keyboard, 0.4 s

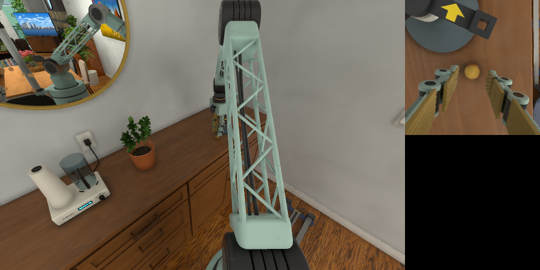R 107 709 974, 0 100 0, 49 0 -87, 50. Camera 778, 0 61 79, 100 0 0

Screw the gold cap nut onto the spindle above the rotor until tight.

> f6
